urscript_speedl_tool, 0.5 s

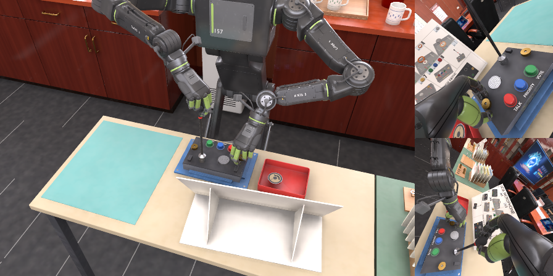R -39 709 865, 1 100 0, 73 0 -69, 13, tips 14 33 124, 24 60 126, 7 61 125, -10 42 57, -22 41 52. L 100 928 865, 0 100 0, 63 0 78, 31, tips 15 -24 124, 24 -70 125, 6 -70 125, -10 -40 66, -22 -39 60. Base. Camera 1789, -1 69 72, 100 2 0

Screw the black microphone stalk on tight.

speedl(in_tool([0.002, 0.003, -0.001, 0.00, 0.00, 1.42]), a=5) # right
rq_move(255) # right
set_thumb([0.000, 0.000, 0.000]) # right
set_index([0.000, 0.000, 0.000]) # right
set_middle([0.000, 0.000, 0.000]) # right
set_ring([-0.002, 0.002, -0.002]) # right
set_little([-0.001, 0.002, -0.002]) # right
speedl(in_tool([-0.001, 0.000, 0.000, 0.00, 0.00, 0.00]), a=5) # left
rq_move(168) # left
set_thumb([0.000, 0.000, 0.000]) # left
set_index([0.000, 0.000, 0.000]) # left
set_middle([0.000, 0.000, 0.000]) # left
set_ring([0.000, 0.000, 0.000]) # left
set_little([0.000, 0.000, 0.000]) # left
set_base([0.000, 0.000, 0.000])
